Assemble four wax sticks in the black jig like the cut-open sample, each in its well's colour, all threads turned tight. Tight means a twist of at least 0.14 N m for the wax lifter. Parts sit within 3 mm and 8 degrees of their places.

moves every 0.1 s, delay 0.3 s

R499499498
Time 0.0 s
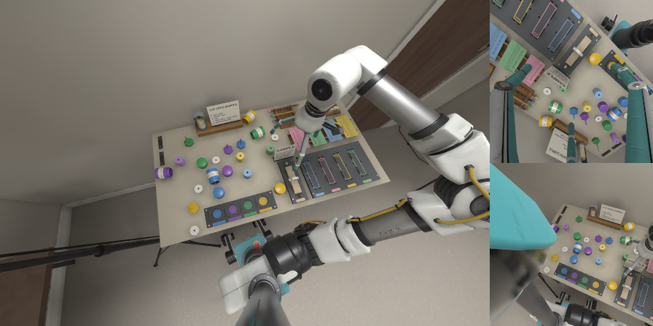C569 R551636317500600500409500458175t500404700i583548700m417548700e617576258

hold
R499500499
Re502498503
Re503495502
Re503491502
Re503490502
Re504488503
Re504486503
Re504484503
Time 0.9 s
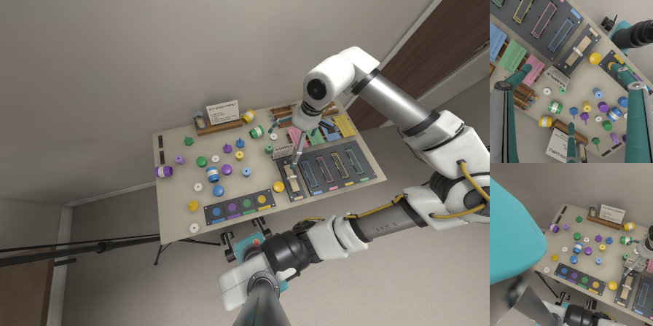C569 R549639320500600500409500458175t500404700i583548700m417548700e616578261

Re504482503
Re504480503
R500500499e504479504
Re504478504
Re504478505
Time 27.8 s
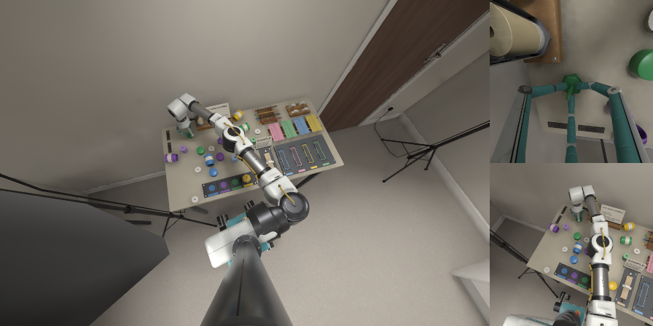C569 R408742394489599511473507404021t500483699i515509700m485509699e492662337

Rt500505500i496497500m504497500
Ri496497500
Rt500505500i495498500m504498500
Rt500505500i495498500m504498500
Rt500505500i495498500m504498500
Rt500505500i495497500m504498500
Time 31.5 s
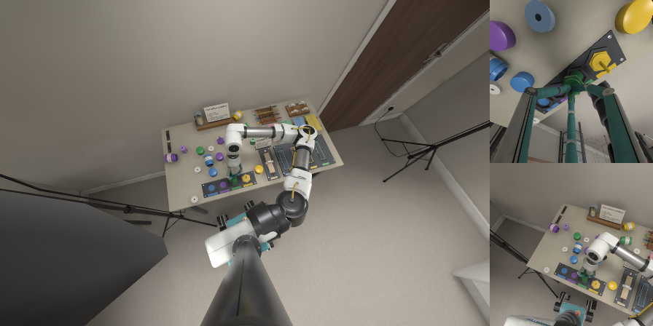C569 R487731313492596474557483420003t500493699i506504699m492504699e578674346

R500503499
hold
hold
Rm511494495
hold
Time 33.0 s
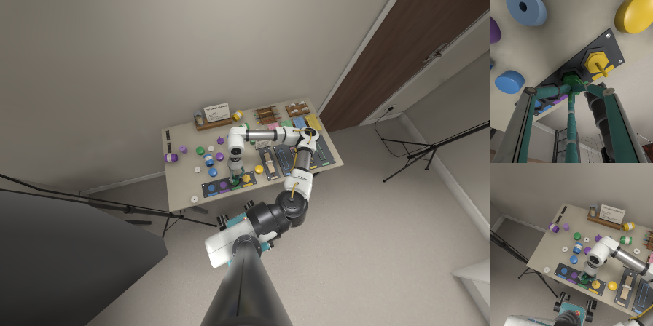C569 R489735311493596473560482422003t500492699i507504699m493504699e580676345

R501500499502504507500
R503500498502505508500
R503501498502504507500
R502502498
R500504498
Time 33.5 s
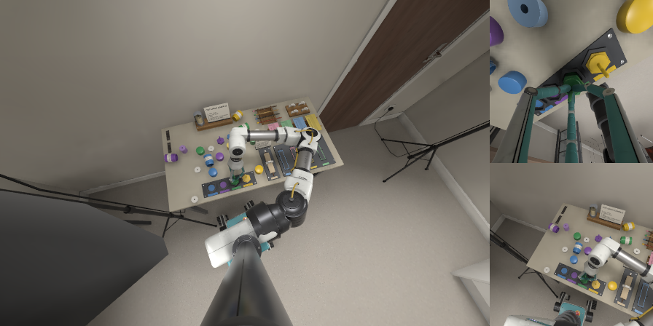C569 R489736312489596474559485421003t500492699i507504699m492504699e583676344

R499504498
R499504499
hold
R500501501
R500500502
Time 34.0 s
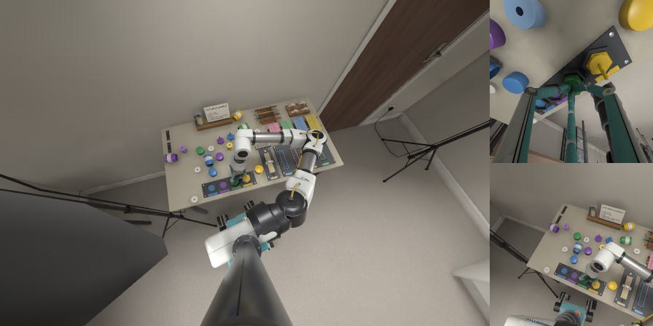C569 R489737311482595476557490418003t500492699i507504699m492504699e588676341

R501500503
R501500504
R500500501503500500500
R499500496509500498500
R498501492514500497500
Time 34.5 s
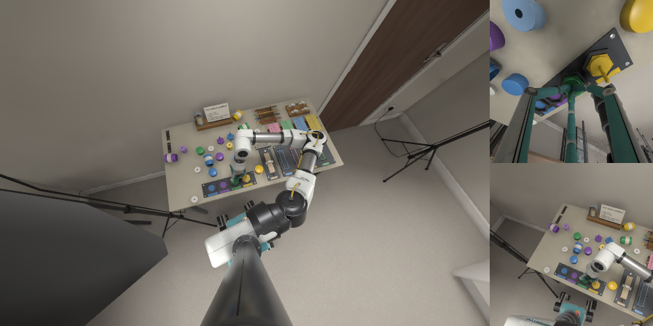C569 R489738312482595476557490418003t500492699i507504699m492504699e589676341

R497502490516500496500i494495498m508495497
R497502491516500496500
R497502491515500496500
R497502492512500496500
R498503493
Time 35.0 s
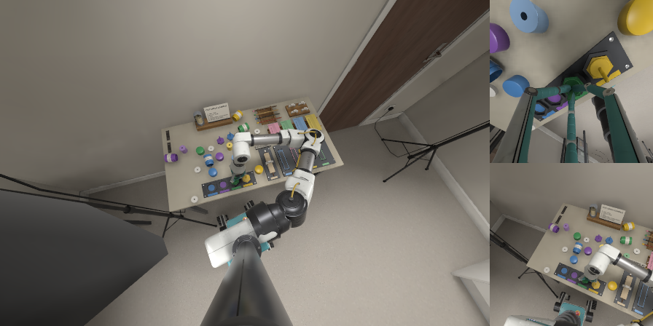C569 R489739312485598490557500418003t500493699i507504699m492504699e583676344

R499503495504500499500
R499503497
R499502497
hold
hold
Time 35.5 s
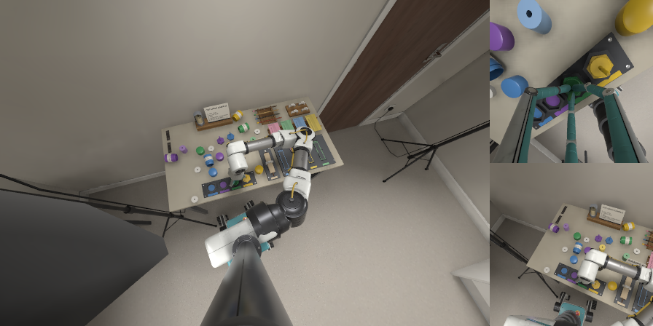C569 R489740311489599502557508418003t500492699i507504699m492504699e576677346

hold
Rt500504499i495497498m505497498
Rt500501499i498499499m502499499
Rt500499500i501500500m499500500
Rt500499500i501501500m499501500
Rt500498500i502501500m498501500
Rt500498500i502501500m498501500
Rt500494500i505503500m495503500
Rt500493500i506503500m495503500
hold
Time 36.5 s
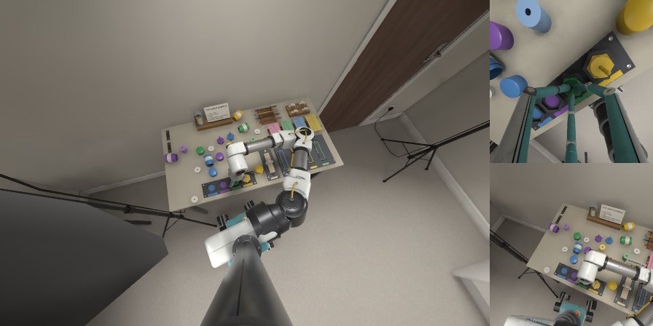C569 R489741310489599503557509418008t500490699i509505700m490506699e576678346

hold
R500498499
R500490498
R499480499500500499500
R498466500e496481507
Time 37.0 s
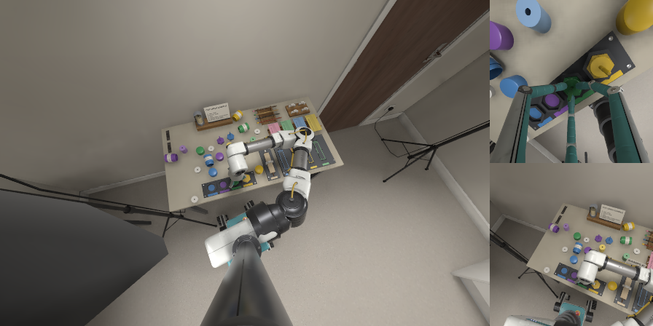C569 R488741310489599503557509418021t500483699i515508700m485508699e576678346

R497455504499500498500
R490456524499500498500
R482464546499500497500
R475477564499500497500
R472486573499500497500
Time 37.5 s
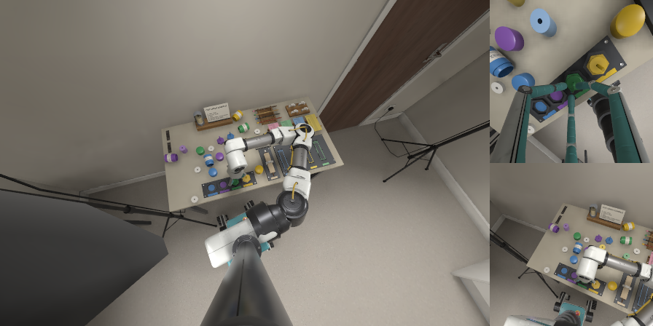C569 R488728313490599502557508418021t500483699i515508700m485508699e573671349

R471492577500500497500
R472495578500500497500
R471496578
R471497578500500498500
R471499577500500498500
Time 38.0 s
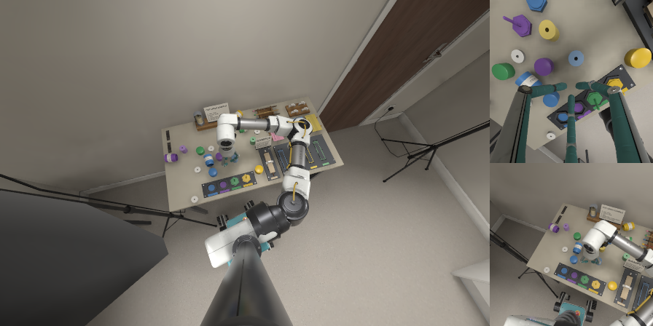C569 R477722341495600500557503418021t500483699i515508700m485508699e567666351

R472501576501500497500
R475505566
R480508554501500498500
R486511537
R491512524
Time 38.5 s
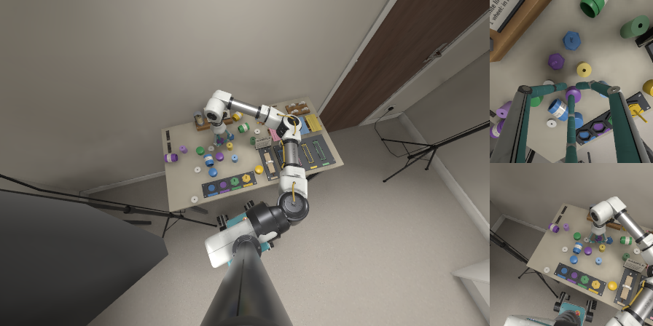C569 R466722372499600499557500418021t500483699i515508700m485508699e553663354

R495511512
R497508505
R499505501
hold
R500501498
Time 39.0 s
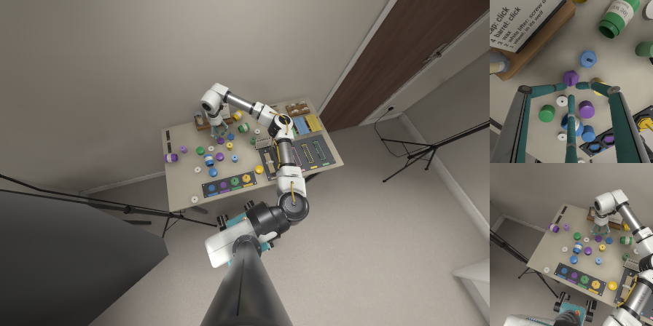C569 R463727383500600499557499418021t500483699i515508700m485508699e547663354

hold
hold
hold
R499504497
R499511496
R499524496
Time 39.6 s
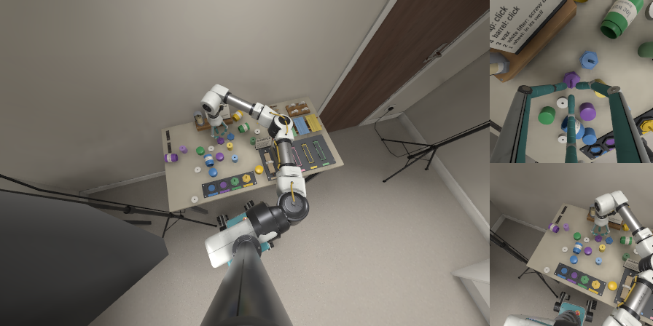C569 R463728383499600499557500418021t500483699i515508700m485508699e547664354

R499534497
R499533497
R500525498
R500514499
R500508498
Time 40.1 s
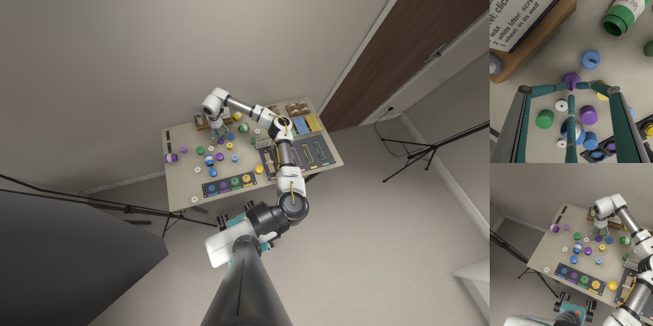C569 R462736382500600499557500418021t500483699i515508700m485508699e547669353

hold
R499501499
hold
hold
hold
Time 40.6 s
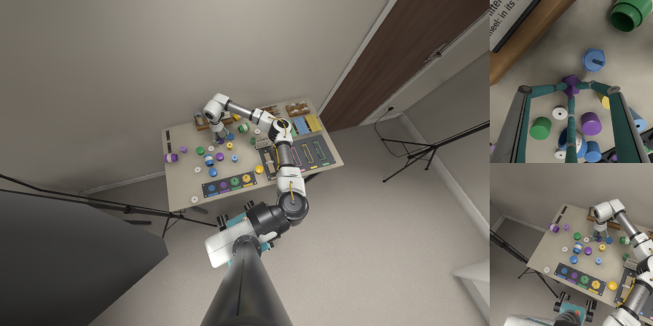C569 R462742382499600499557500418021t500483699i515508700m485508699e547671353

Rt500504500i495498500m503498500
hold
Rt500504500i495498500m503498500
Rt500504500i495497500m503498500
Rt500504500i496497500m503498500
Rt500504500i496497500m503498500
Rt500505500i495497499m504498500
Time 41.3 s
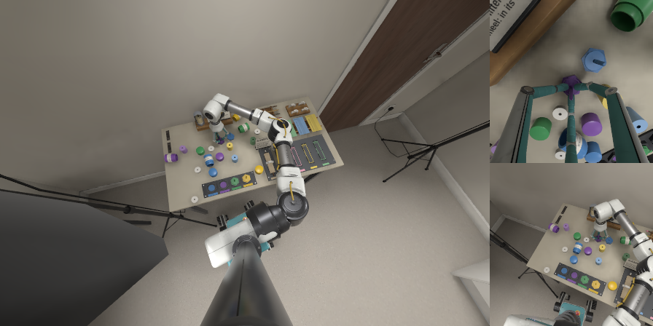C569 R462742382499600499557500418013t500487699i510506700m488507699e547671353

Rt500499500i500499500
Rt500499500m500501501
Rt500505498i494496497m504498498
Rt500510497i489494495m508495496
Rt500509497
R500495498t500506498i492495497m507496497
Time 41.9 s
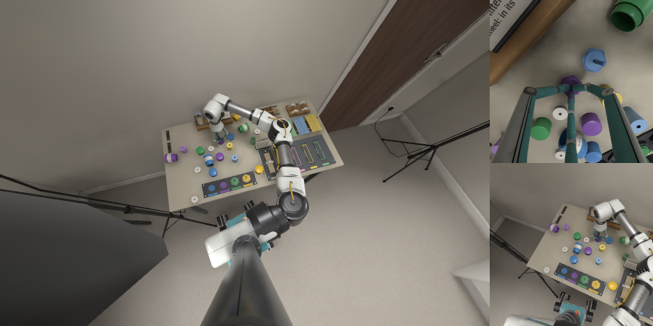C569 R462742382499600499557500418006t500489700i507504700m492505700e547671353

R500487497i493495497
R501476491499500500500
R502466481497500500500
R504460468495501501500
R505458455494501501500
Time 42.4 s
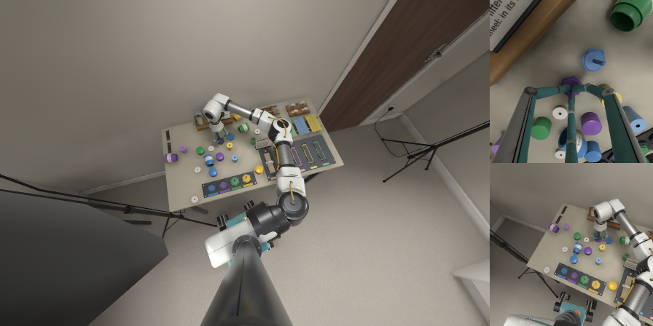C569 R462740382499600499557500418003t500492699i506504699m493505699e547669353

R506466442493501501500
R508479432493501501500
R508492426492501501500t500506498i492494497m507495497e519508497
R509500423492501501500t500507497i491494496m508495496
R509504422492501502500t500508497i490493496m510494496
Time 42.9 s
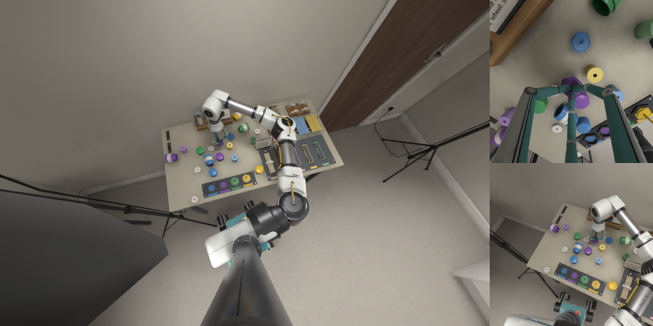C569 R464726366498600493556495418003t500492699i506504699m493505699e553667353

R509506422492500502500
R509507422492500502500
R509508422492501501500
R508510428492501501500
R507512439493501501500
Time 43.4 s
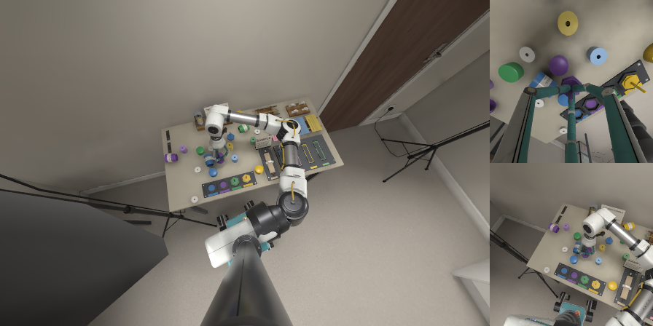C569 R467726338495599484556490418002t500492699i505504699m493505699e558671352

R505514454t500507498i491494496m508495497
R504515469496500500500t500505498i493495497m506496498
R502513481
R500510490
R500507496i493496497
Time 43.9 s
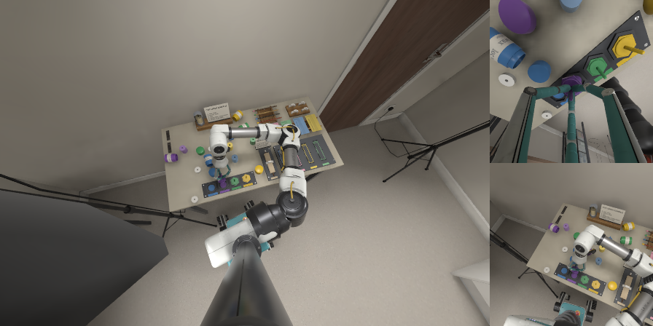C569 R471731310493597475555483418002t500492699i505504699m493505699e559679350

hold
R500502499
hold
hold
hold
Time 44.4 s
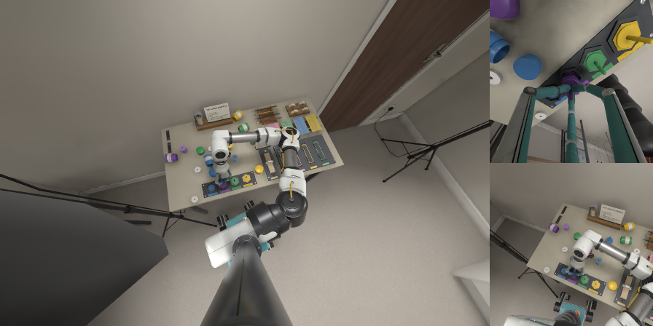C569 R471735307493596473555481419003t500491699i505504699m493505699e560681349

hold
R500501499499501500500
R500504499499502500500
R501506499498503500500
R500506499
R500505499
R500503500
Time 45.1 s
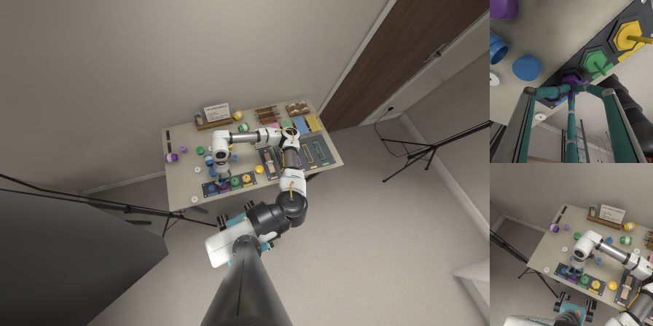C569 R471736307493596472554480418003t500491699i505504699m493505699e560682349

R500502500
R500501501
R501500502
R501499504
R501499503502500500500
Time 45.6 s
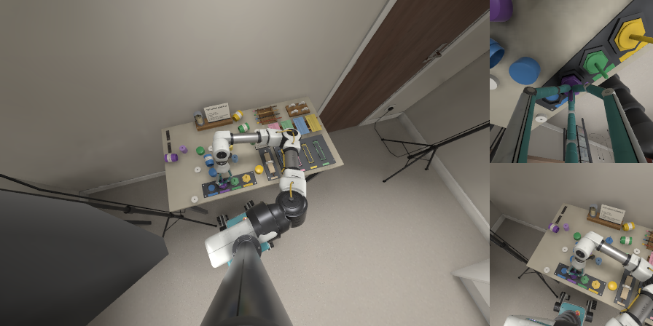C569 R471738307492595471553479418003t500491699i505504699m493505699e562683348

R499499499507500499500
R498500494512500497500
R497501490515500496500
R497502490516500496500
R497502490515500496500
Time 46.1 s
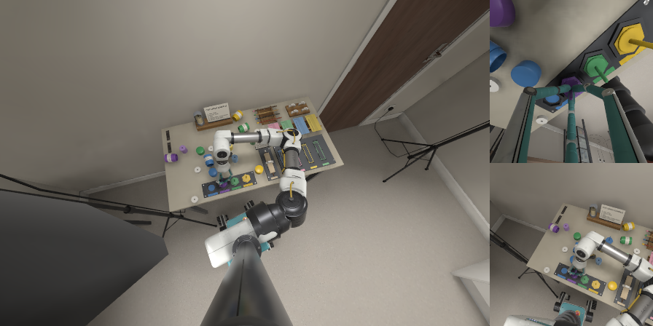C569 R472738308492596473553481417003t500491699i505504699m492505699e562683348

R497502491514500496500
R498503493
R498503495
R499503496
R500503497t499505499i493495497m508496497
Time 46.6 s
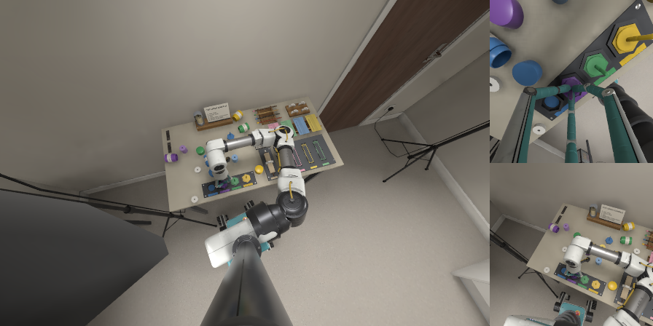C569 R471740306498600493552496415003t500491699i505504699m492505699e551680350

hold
hold
Rt499506498
Rt500503499i497498499m504498499
Rt500499500i500501500m499500500
